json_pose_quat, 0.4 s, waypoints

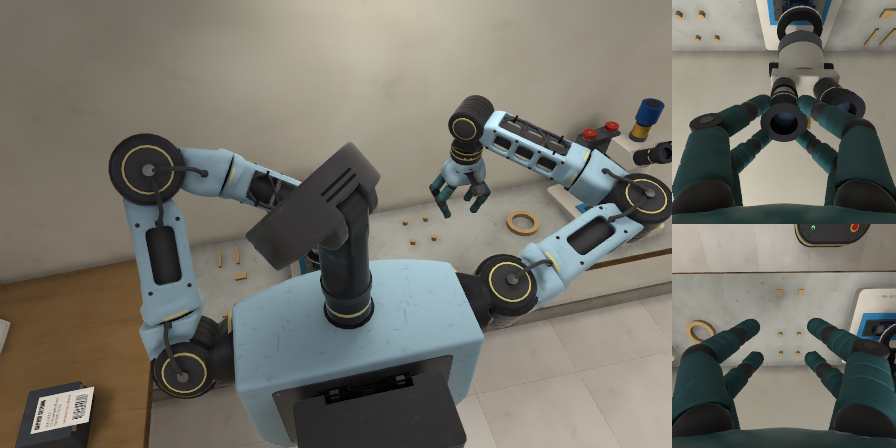R 382 -300 1118, 0 0 -100, 0 100 0, 42, tips 18 -29 131, 19 29 131, -19 29 131, -19 -29 131. L 378 -35 1159, 72 -2 -69, 2 100 0, 21, tips 19 19 130, 19 -18 130, -19 -18 130, -19 18 130. Base. Camera -309 41 1875, 68 -7 -73, -19 -98 -8
{"right": {"position": [0.382, -0.300, 1.118], "rotation": [0.002, 0.001, 1.000, 0.002], "gripper": 0.042, "thumb": [0.018, -0.029, 0.131], "index": [0.019, 0.029, 0.131], "middle": [-0.019, 0.029, 0.131], "ring": [-0.019, -0.029, 0.131]}, "left": {"position": [0.378, -0.035, 1.159], "rotation": [0.391, 0.008, 0.920, -0.005], "gripper": 0.021, "thumb": [0.019, 0.019, 0.130], "index": [0.019, -0.018, 0.130], "middle": [-0.019, -0.018, 0.130], "ring": [-0.019, 0.018, 0.130]}, "base": [0.000, 0.000, 0.000]}

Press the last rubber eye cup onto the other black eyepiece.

{"right": {"gripper": 0.043}, "left": {"position": [0.386, -0.035, 1.152], "rotation": [0.392, 0.008, 0.920, -0.006], "gripper": 0.006, "thumb": [0.017, 0.006, 0.125], "index": [0.023, 0.003, 0.121], "middle": [-0.015, 0.003, 0.121], "ring": [-0.015, -0.003, 0.121]}}
